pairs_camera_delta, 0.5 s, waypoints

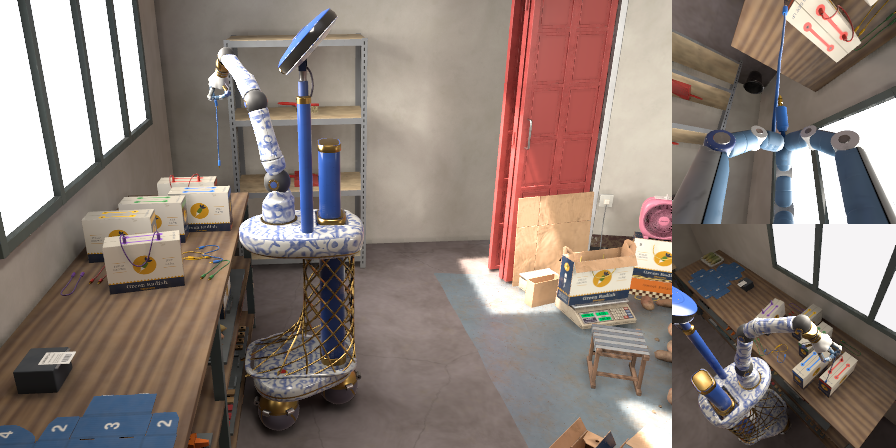R -570 -588 2807, -37 59 72, -93 -20 -31, 1, tips 0 -9 133, 7 5 134, -7 4 134. Base. Camera 1039, -1 -93 -36

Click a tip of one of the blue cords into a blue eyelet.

position x=+0 y=+0 z=+0 grip=-1 thumb thumb_x=+0 thumb_y=+6 thumb_z=-4 index index_x=-9 index_y=-6 index_z=-8 middle middle_x=+11 middle_y=-6 middle_z=-8 | base forward=+0 left=+30 turn_left=+0.0
